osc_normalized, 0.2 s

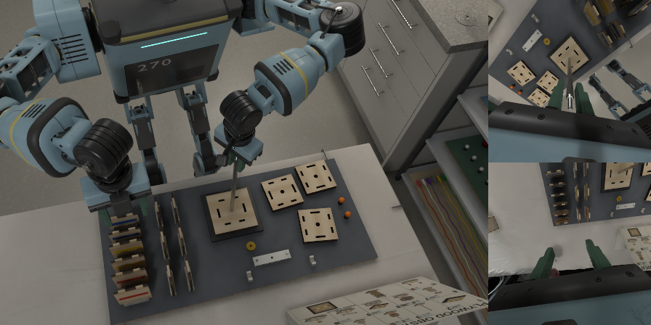R 569 -231 453, 8 -1 -100, 1 100 -1, 60. L 453 55 309, -1 0 -100, -88 -48 1, 21. Base. Camera 984 -207 1250, -47 25 -84, 38 92 7

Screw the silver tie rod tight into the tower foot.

[0.000, 0.000, 0.000, 0.000, 0.000, 0.000, -0.09, 0.000, 0.000, 0.000, 0.011, -0.009, 0.668, 0.61, 0.000, 0.000, 0.000]
